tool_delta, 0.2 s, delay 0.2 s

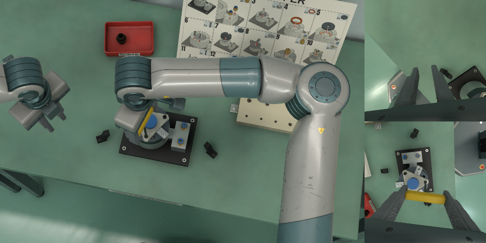R -79 1115 372, 0 100 0, -44 0 -90, 79. L -299 1169 395, 0 100 0, 66 0 75, 29. Base. Camera 1328, 1 95 32, 100 -1 0

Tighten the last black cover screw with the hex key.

R500500506501500495490 L500500500 B500500500
